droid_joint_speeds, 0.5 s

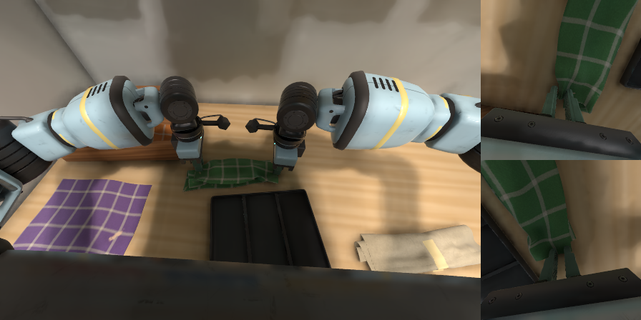R joints 119 28 -95 105 86 -84 -7, 477 -88 15, 0 0 -100, 100 -9 0, 14. L joints 106 35 -79 106 82 -96 -14, 477 138 14, -7 -1 -100, -99 -11 7, 16. Torso joints 340. Base. Head 3 55. Camera 207 4 429, 57 3 -82, 5 -100 0

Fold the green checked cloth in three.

[0.00, 0.01, 0.00, 0.02, 0.00, 0.00, 0.01, 0.93, 0.00, 0.00, 0.00, 0.03, 0.00, 0.00, 0.02, 0.93, 0.000, 0.000, 0.000, 0.000, 0.00, 0.00]
